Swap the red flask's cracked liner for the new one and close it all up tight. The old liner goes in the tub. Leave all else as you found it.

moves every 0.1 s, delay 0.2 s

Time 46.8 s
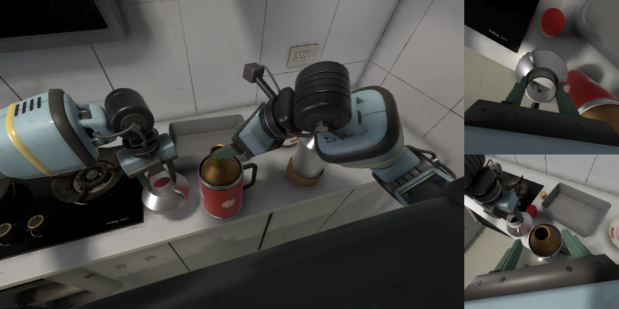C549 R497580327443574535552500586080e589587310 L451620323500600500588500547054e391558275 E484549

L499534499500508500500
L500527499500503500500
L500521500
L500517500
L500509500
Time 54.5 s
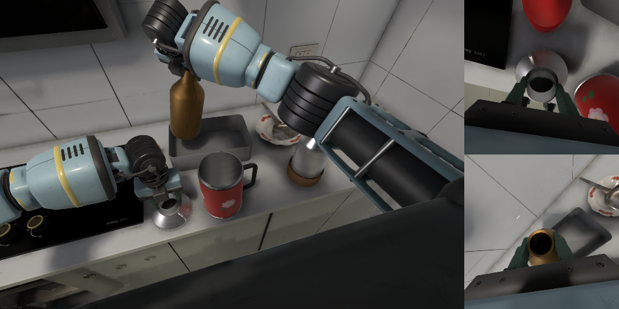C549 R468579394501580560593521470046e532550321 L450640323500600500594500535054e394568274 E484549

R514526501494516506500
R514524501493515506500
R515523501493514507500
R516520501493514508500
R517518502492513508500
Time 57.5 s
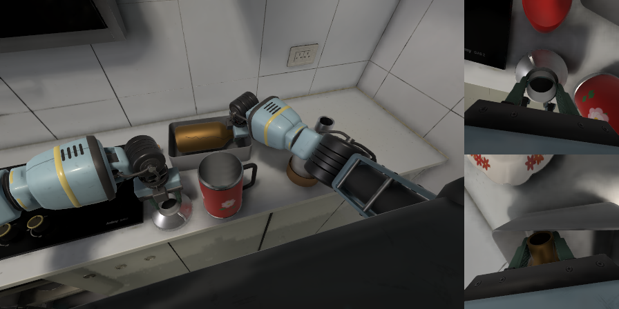C549 R501644400487591539517541411051e552583317 L450640323500600500594500535054e393568274 E484549

R500498500
R501492497
R502485494
R504475489
R505466486
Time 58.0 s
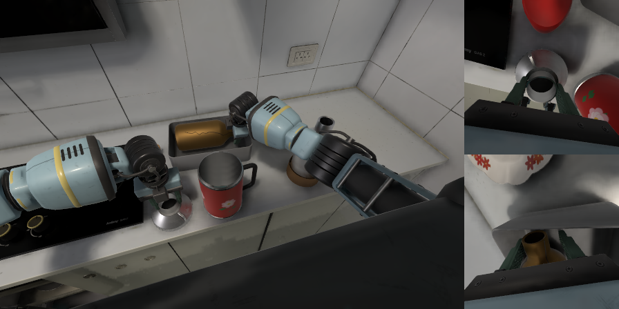C549 R501641399487591540518541411067e556583317 L450640323500600500594500535054e394568274 E484549

R506461485
R508461486500499499514
R516462492500496496500
R524462499501493493500
R531462505502490490500
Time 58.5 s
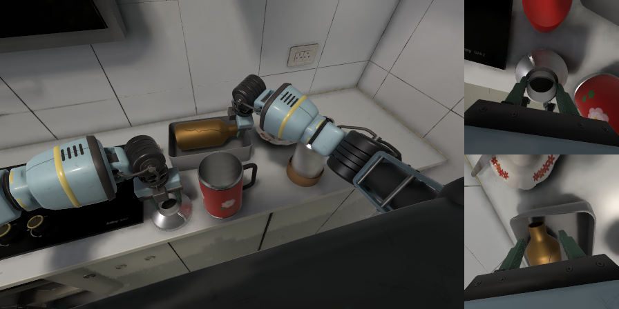C549 R506621392489591540521541412081e569580318 L450640323500600500594500535054e394568274 E484549

R535463508503488488500
R536463509503488487500
R536464508503488487500
R535467505503488487500
R534470499503488487500
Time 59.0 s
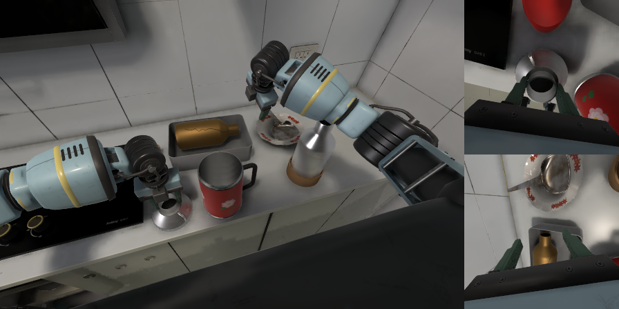C549 R523602395499590543546539420081e580569321 L450640323500600500594500535054e393568274 E484549

R532474492503489488500
R530478485503489488500
R528483478503488487500
R526487472503488487500
R524492464503488488500
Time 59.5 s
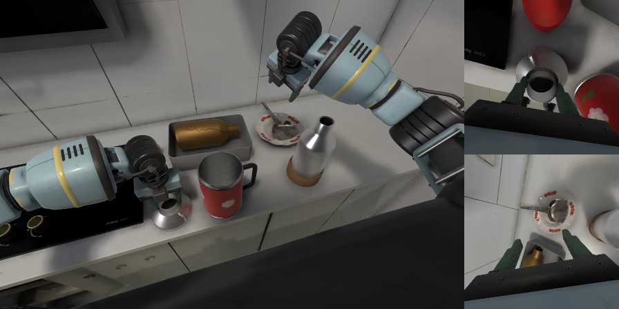C549 R542586390510585551573528438081e595562317 L450640323500600500594500535054e394568274 E484549

R523495459503488488500
R522497456503489487500
R521498455503489487500
R520498455503489488500
R519498458502489489500
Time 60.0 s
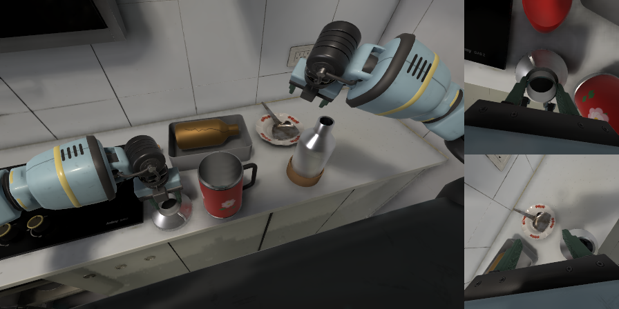C549 R554583370517579559589514456081e614560306 L450640323500600500594500535054e393568274 E484549

R515499468501492491500
R509500480501495494500
R503500491
hold
hold
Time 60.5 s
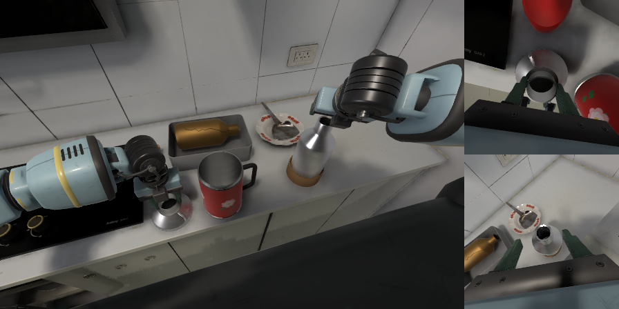C549 R562582352520573565596500471081e624557297 L450640323500600500594500535054e393568274 E484549

hold
hold
R501506504
R502512508
R503518511
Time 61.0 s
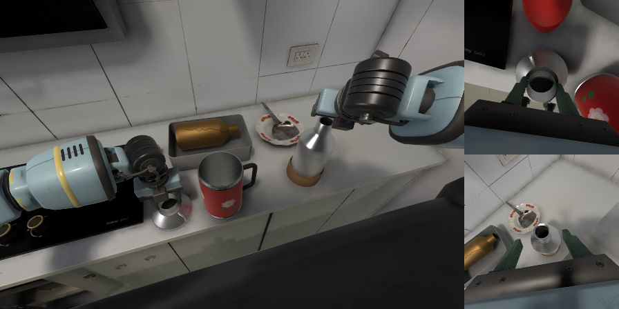C549 R563584353520574565596500471081e624557297 L450640323500600500594500535054e394568274 E484549

R504522514
R504524515
R504524515
R503519512
R502513508500499500460
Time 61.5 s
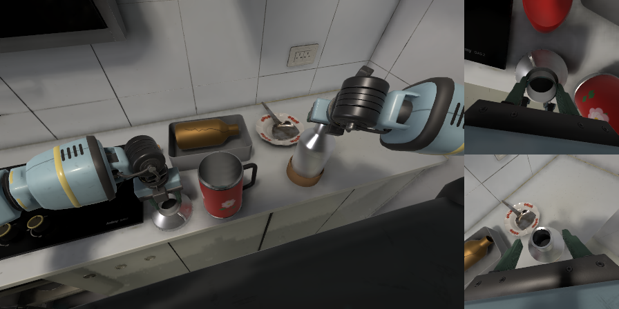C549 R564595360520574565596500471081e624561296 L450640323500600500594500535054e393568274 E484549

R501507504500499500460
R500503502500500500460
R500500501500501500460
R500500500500500500460
R500500500500500500490
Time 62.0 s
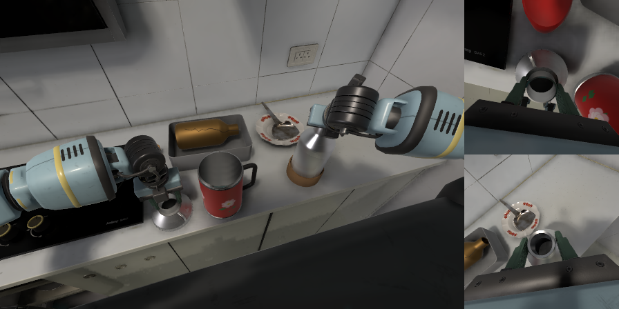C549 R565599362520574565596500471046e624562296 L450640323500600500594500535054e393568274 E484549

R500500500500500500490
R500499500500500500490
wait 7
R499499500
hold
hold
hold
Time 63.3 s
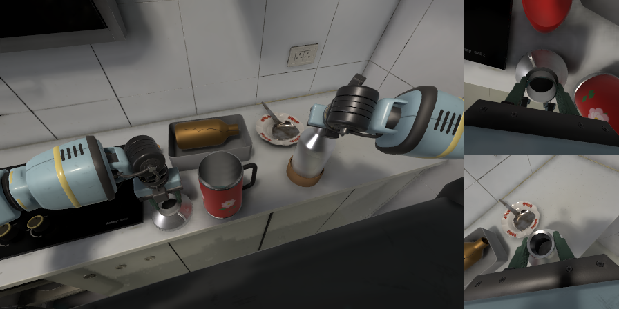C549 R565599362520574565596500471046e624562295 L450640322500600500594500535054e393568274 E484549

R500491500
R500481500
R500470500e500488503
R499462499e499486504
R496460499501497500500e499487504
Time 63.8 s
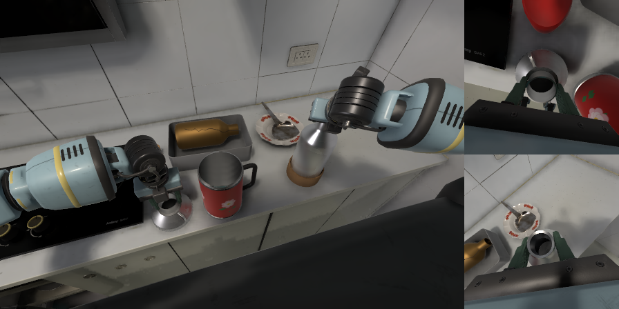C549 R565591362520574564596500471046e624559296 L450640323500600500594500535054e393568274 E484549

R492465498501494500500
R488473496501489500500
R483477495501485500500
R481481494500483500500
R480482494500483500500
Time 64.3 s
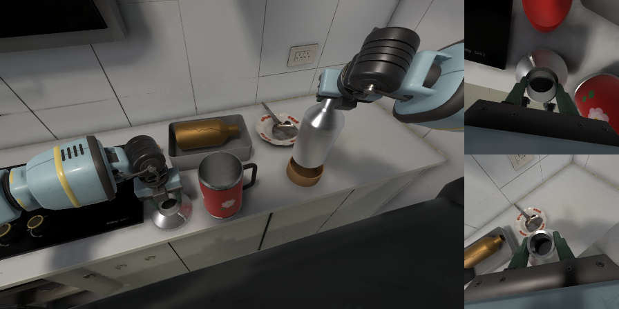C549 R559573360507574567599500490046e624554298 L450640323500600500594500535054e393568274 E484549

R479482494501483500500
R479482493501482500500
R480482493500482500500
R480482493500483500500
R479482493500483500500
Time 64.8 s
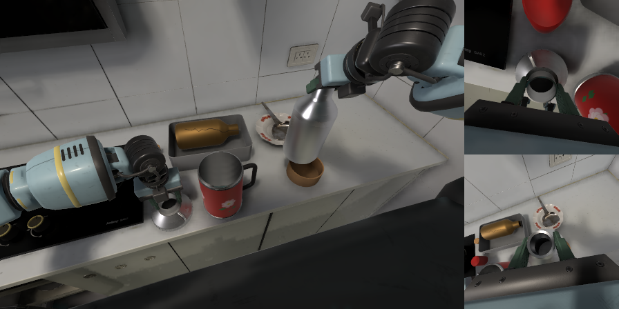C549 R548563357484574566597500524046e624551298 L450640323500600500594500535054e393568274 E484549

R479483493501482500500
R481482493501482500500
R481482492500482500500
R479483491500482500500e495494506
R479485491501483500500
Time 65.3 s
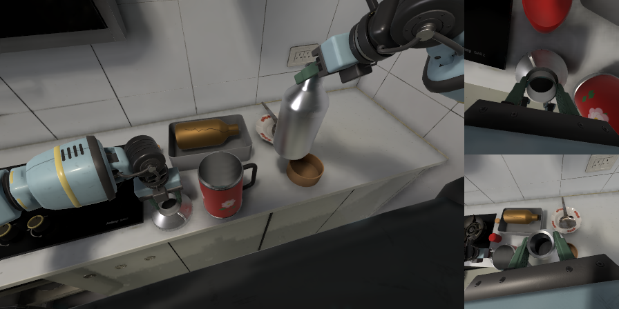C549 R537555353465574557585500552046e622549300 L450640323500600500594500535054e393568274 E484549

R479487490501483500500
R478489489500483500500
R477492488500483500500
R477493487500483500500
R482494490500487500500
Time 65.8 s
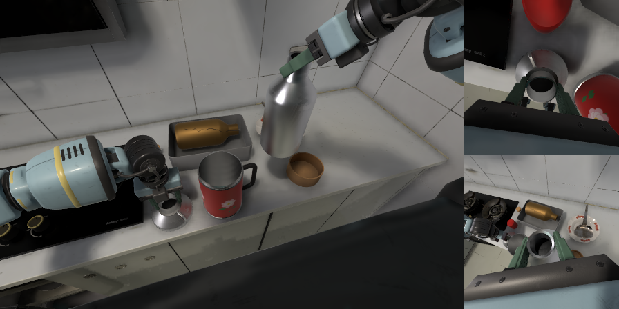C549 R525549347448574543563500577046e617548305 L450640323500600500594500535054e393568274 E484549

R489496494500491500500
R495498497
hold
hold
hold
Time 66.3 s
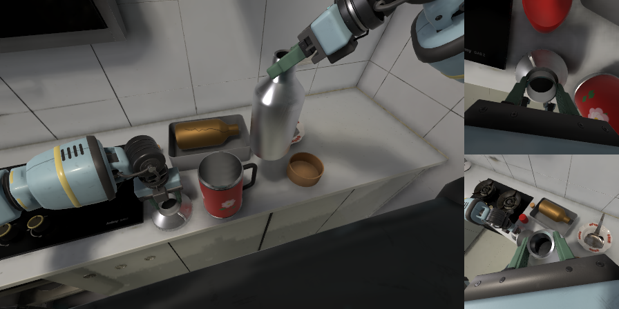C549 R520547344442574535552500586046e614548308 L450640323500600500594500535054e393568274 E484549

hold
hold
hold
R500500500
R500501500
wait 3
R493499497
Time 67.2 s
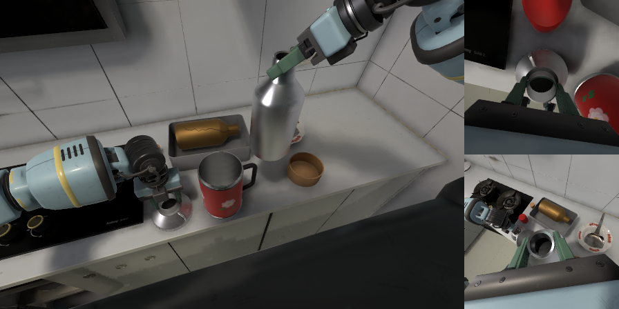C549 R520548344442574535552500586046e614548308 L450640323500600500594500535054e393568274 E484549

R483499494
R472499489
R464499485
R460499484
R459499484
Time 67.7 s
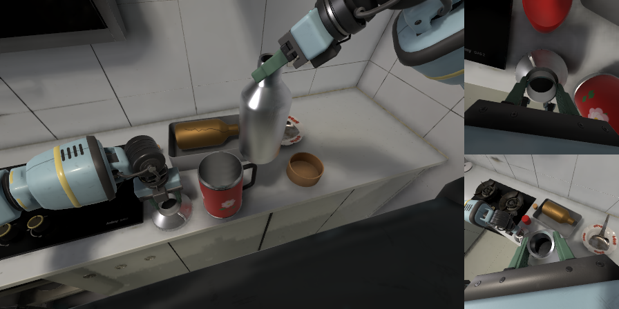C549 R507548338443574535552500585046e605548314 L450640323500600500594500535054e393568274 E484549

R460500484e466492516
R463501485
R475509490
R487519495
R496526499
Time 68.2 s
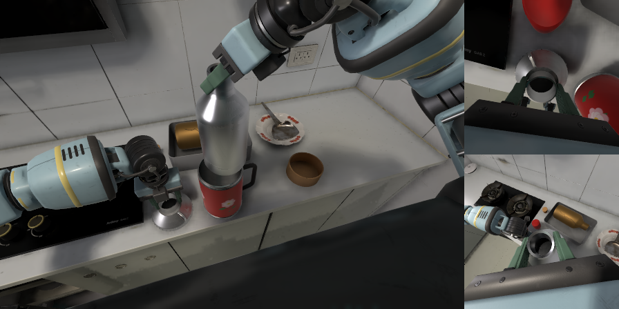C549 R489550332442574535552500585046e588546322 L450640323500600500594500535054e394568274 E484549

R500530500500499500500
R501536500
R501540500
R501542500
R501542500
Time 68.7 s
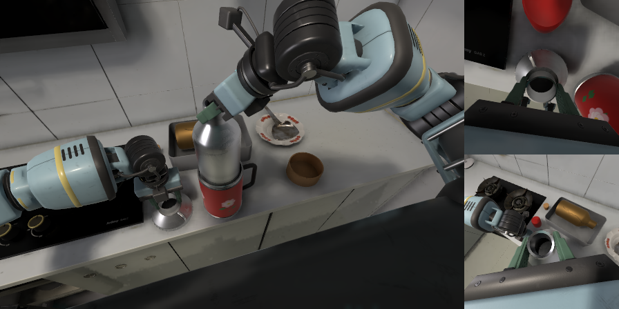C549 R488568332442573535551500586046e590557320 L450640323500600500594500535054e394568274 E484549

R500543500e508521493
R500542499e507519493
R501536499e505517493
R501529500e504514494
R500521500e502510495
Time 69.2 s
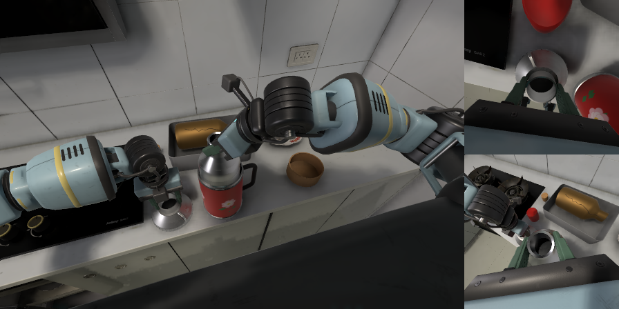C549 R488591331442573535551500586046e595569316 L450640323500600500594500535054e393568274 E484549

R500515499
R500507500
hold
hold
hold
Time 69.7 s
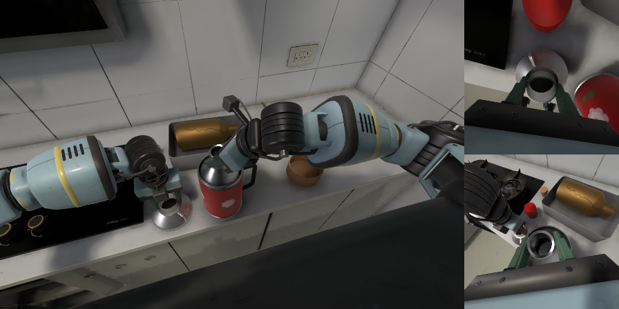C549 R488598332442573535551500586046e595572314 L450640323500600500594500535054e394568274 E484549

R500502500500500499523
hold
hold
hold
R501496499
R504489497
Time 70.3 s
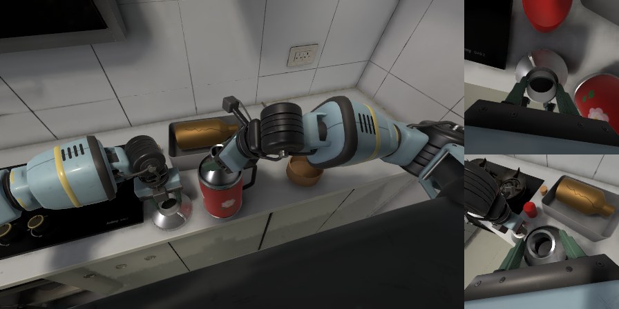C549 R488598331442574535551500586069e595572314 L450640323500600500594500535054e394568274 E484549

R510479495
R515470493
R522470495500498501471
R531477500500496501500
R539487506500494501500
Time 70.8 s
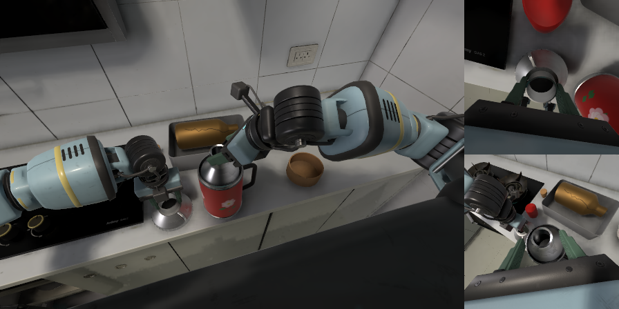C549 R495586329441573534550500586060e601566313 L450640323500600500594500535054e394568274 E484549

R543495510500491501500
R541507511500490501500
R533519511501490501500e532491469
R523533510501491501500
R515543509501491501500
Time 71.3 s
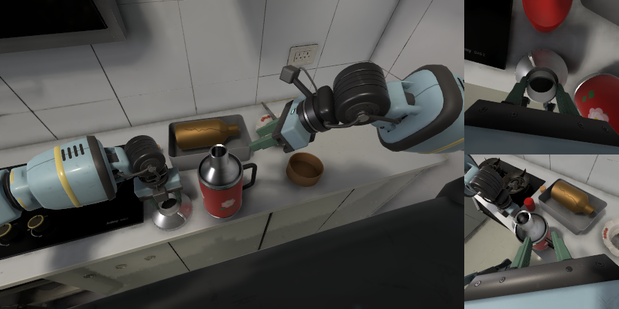C549 R516587333435572525536500593040e624559297 L450640323500600500594500535054e393568274 E484549

R511548508500490500500
R509549507500490500500
R507542506501492501500
R505530504501495501500
R503516502500497500500
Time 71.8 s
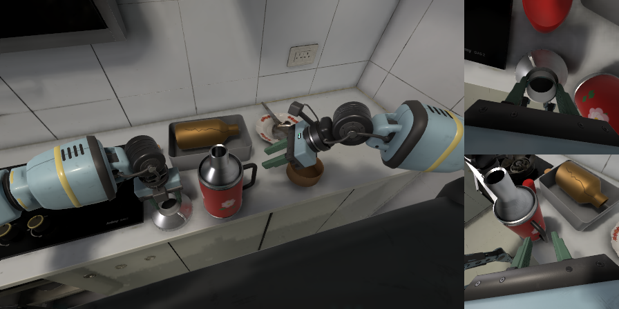C549 R522613338430570513519500598040e626565292 L450640323500600500594500535054e393568274 E484549

R501506501
hold
hold
R500500500
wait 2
R496505501500499500500 L500494500500497500500
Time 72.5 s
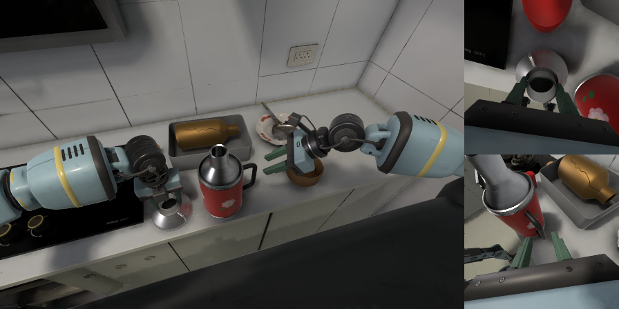C549 R523615338430571512517500599040e626566292 L450640323500600500594500535054e393568274 E484549

R492510501500498500500 L500484500500493500500
R488516502500498500500 L500470501501488500500
R485521502500497500500 L501460501500484500500
R483523502500497500500 L503454501500483500500
R484522503500497500500e485512511 L504451501499484500500
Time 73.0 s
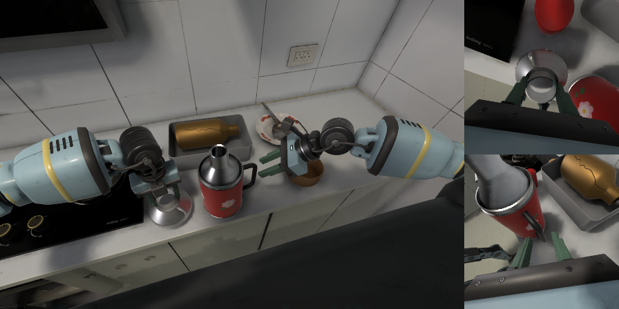C549 R517623339430570509513500599040e622571295 L451626323500600500584500554054e392563274 E484549

R487517502 L505450501499484500500
R491512501501498500461 L506450501500484500500
R496507501 L506450501500484501500
R498502500 L506451501499484501500
L507453502500484500500
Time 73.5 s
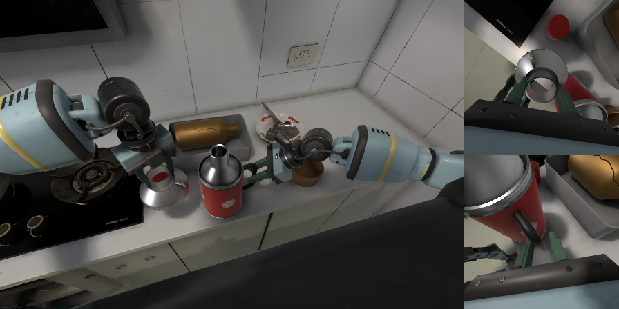C549 R512630340429570507509500600017e616576298 L453601323500600500566500575054e392550277 E484549

L510456503500484500500
L516462504500484500500
L523469505500484500500
L531477506500484500500
L537483508500484500500
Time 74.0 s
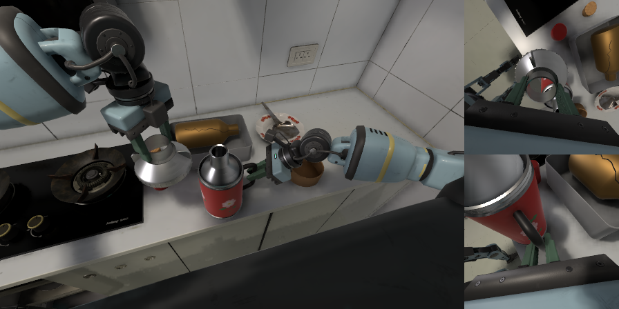C549 R512630340429570506509500600014e616576298 L461578325500600500540500592054e400538281 E484549

L543489509500484500500
L546494510500484500500
L543500509500484500500
L536506507501485500500
L521518504501486500500
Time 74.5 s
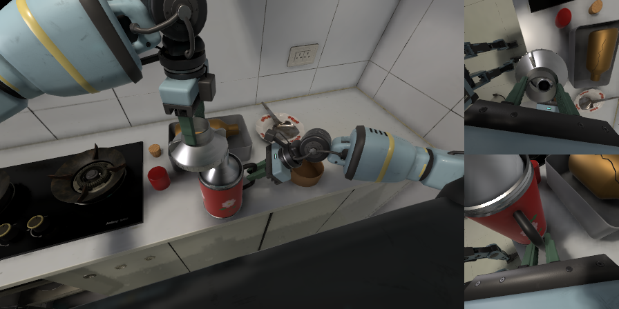C549 R511630340429570506509500600014e616576298 L486573330500600499507501600054e421533289 E484549

L508528502500487500500
L501527500500490499500
L500520499500492500500
L500510500
L500503500
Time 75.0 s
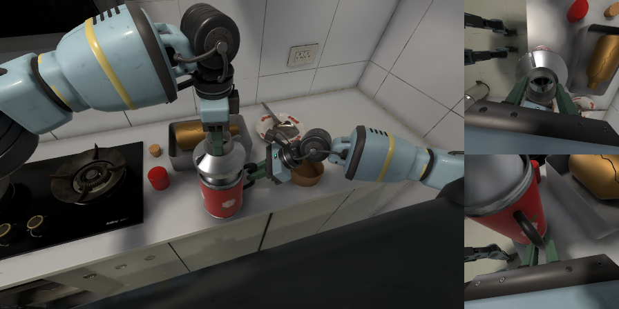C549 R512630339429570506509500600014e616576298 L490585331500600500487500599054e425539290 E484549

hold
hold
hold
L499501499
L498502499
L498504500
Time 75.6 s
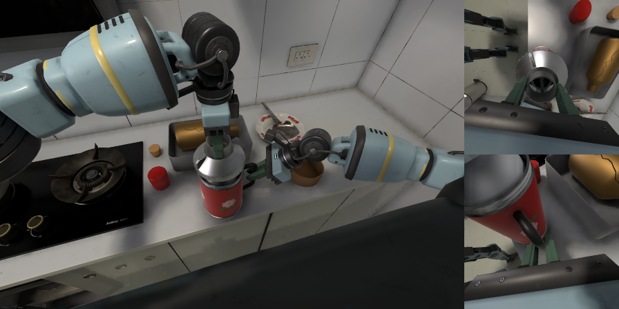C549 R512630340429570506509500600014e616576298 L490586331500600500487500599054e425539290 E484549

L500506500
L500507500
L500507499
L501506500
L502504501
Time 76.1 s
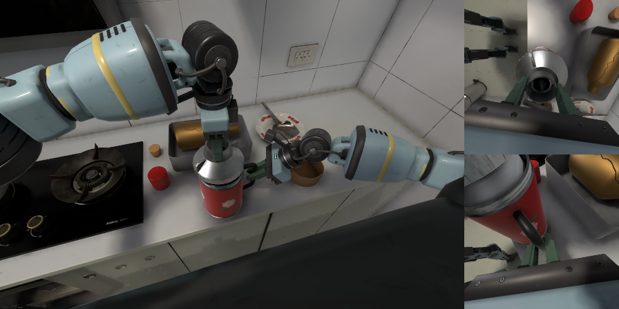C549 R512630339429570506509500600014e616576298 L489589331500600500487500599054e425541290 E484549

hold
hold
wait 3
L497505500501500497500
L495509499501500495500
L496508499
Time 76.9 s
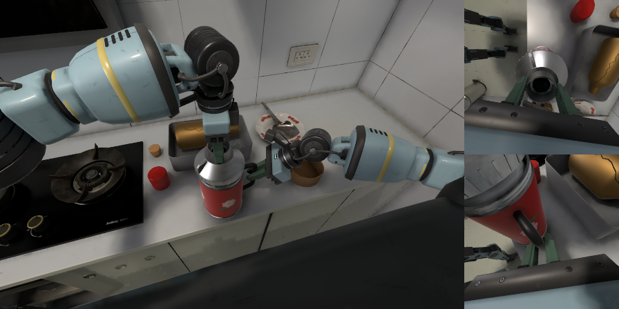C549 R511630340429570506509500600014e616576298 L489591331501600500487500599054e424543290 E484549

L499505500500500499500
L501504501
L502502501
L502500500
L503500500500500501500
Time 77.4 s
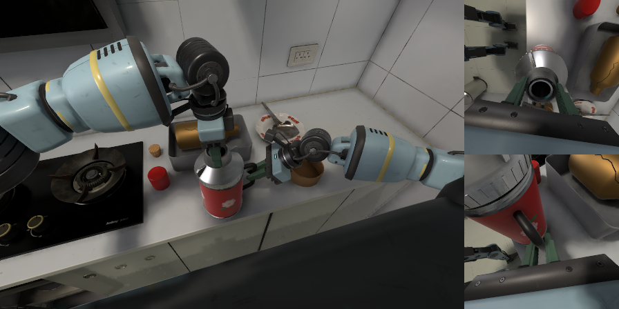C549 R511630339429570506509500600014e616576298 L489594331504600501487500599054e422545290 E484549

L503501500500500503500
L502502500500500504500
L500503500
L499503500
L499502500
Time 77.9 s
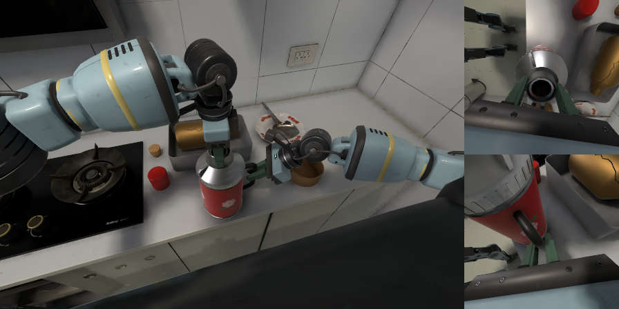C549 R512630339429570506509500600014e616576298 L490595331500600501487500599054e425544290 E484549

L499501500
hold
hold
L499501500499522500500
L499502500500545500500
L499502500500553500500
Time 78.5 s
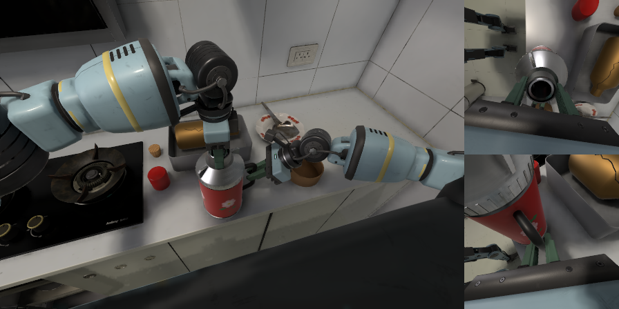C549 R511630340429570506509500600014e616576299 L490595332500600500500500600054e424545291 E484549

L499502500500553500500
L499502499500553500500
L499502499500553500500
L499502499500553500500
L499502499499553500500
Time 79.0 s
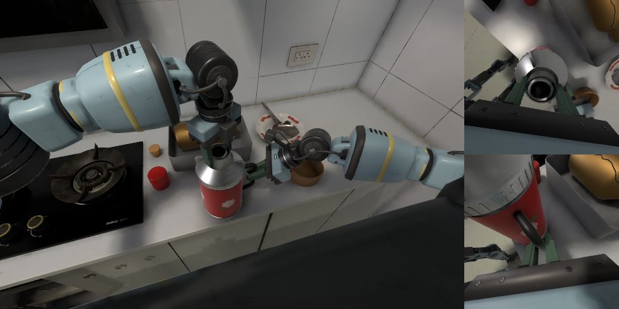C549 R511630339429570506509500600014e616576299 L490595332500600501579499562054e425545291 E484549

L499502499499553500500
L498502498499554500500
L498502498499554500500
L498502499499553500500
L497502499499553500500
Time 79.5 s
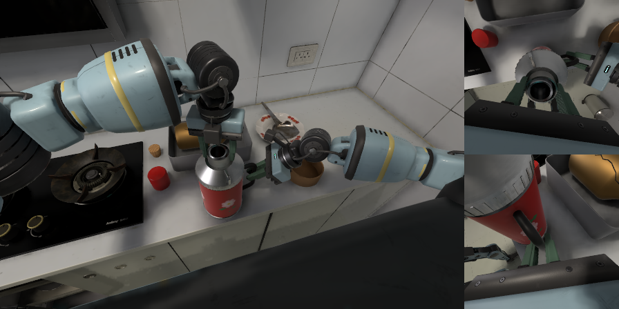C549 R511630339429570506509500600014e615576299 L490595332500600501594500466054e425545291 E484549

L497502499499553500500
L497502499499553500500
L497502499499553500500
L497502500499553500500
L497502500499553500500
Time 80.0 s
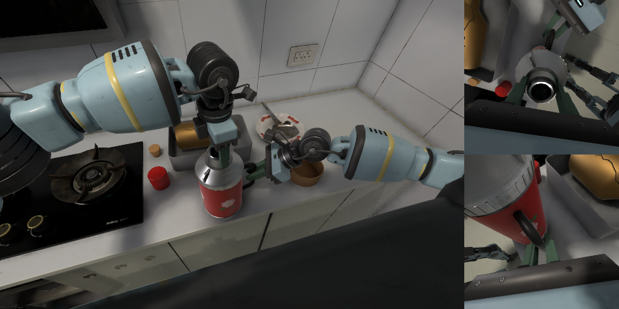C549 R511630339429571506509500600014e615576299 L490595332500600501521501402054e425545291 E484549

L497502500499553500500
L497502500500553500500
L497502500500553500500
L497502501499553500500
L498502501499553500500
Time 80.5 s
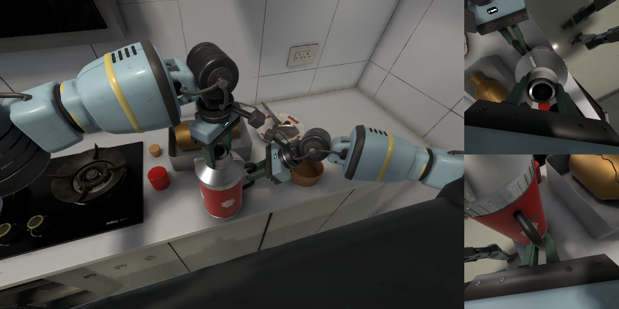C549 R511630339429570506509501600014e616576299 L490596331501600501429501430054e424545291 E484549

L498502501500553500500
L498502501500553500500
L498502501500553500500
L498502501500553500500
L499502501500550500500
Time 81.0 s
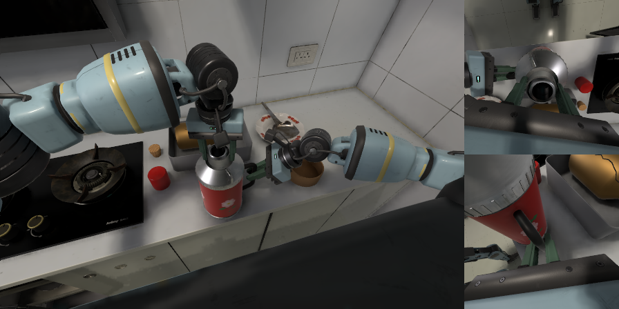C549 R511630339429570506509501600014e616576299 L490596331501600500403500523054e424545291 E484549

L499502501500531500500
hold
L499501501499502500500
hold
hold
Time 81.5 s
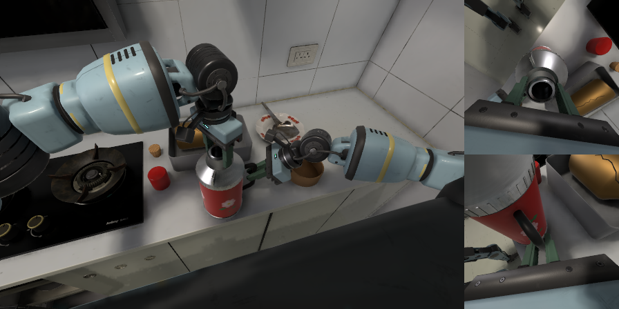C549 R511630339429570506509501600014e616576299 L490596331500600500431500573054e424545291 E484549

L499502501500500501514
hold
L500501500499499500500
hold
L500500500500496500536
